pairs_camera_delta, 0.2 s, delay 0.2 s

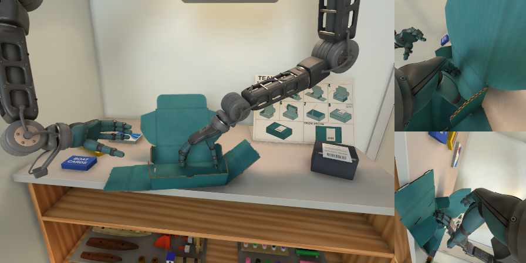R -206 34 626, 94 25 25, -14 -40 91, 96, tips 15 -12 123, 21 106 124, 4 106 125, -12 107 121. L 7 100 765, -3 94 33, 100 3 1, 96, tips 15 9 124, 21 -102 125, 4 -102 125, -12 -102 122. Base. Camera 387, 2 -93 -36

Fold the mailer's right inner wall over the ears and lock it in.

R: position x=+0 y=+0 z=+0 thumb thumb_x=+0 thumb_y=+0 thumb_z=+0 index index_x=+0 index_y=+0 index_z=+0 middle middle_x=+0 middle_y=+0 middle_z=-1 ring ring_x=+0 ring_y=+0 ring_z=+0 | L: position x=+7 y=+0 z=+1 rotation rx=-0.1 ry=+0.2 rz=+0.3 grip=+1 thumb thumb_x=+0 thumb_y=-1 thumb_z=+0 index index_x=+0 index_y=+1 index_z=+0 middle middle_x=+0 middle_y=+0 middle_z=+0 ring ring_x=+0 ring_y=+0 ring_z=+0 | base forward=+0 left=+0 turn_left=+0.0
